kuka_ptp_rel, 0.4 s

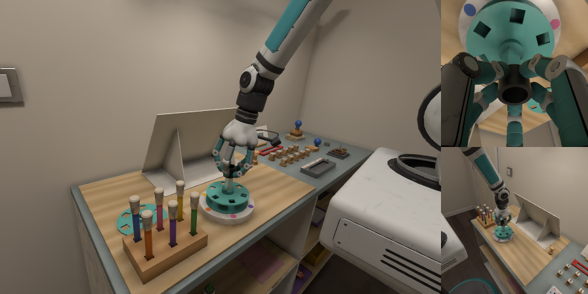R joints -1 16 133 19 26 -87, 469 45 142, 11 14 -98, 29 94 17, 30, tips 0 -23 146, 22 -7 146, 13 18 146, -13 19 146, -22 -7 146. Torso joints 779. Base. Camera 111 480 420, 64 -69 -35, -71 -70 8

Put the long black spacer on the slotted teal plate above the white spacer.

PTP_REL {A1 0.01, A2 1.36, A3 0.01, A4 0.95, A5 -1.29, A6 -1.07}
GRIP(14.8)
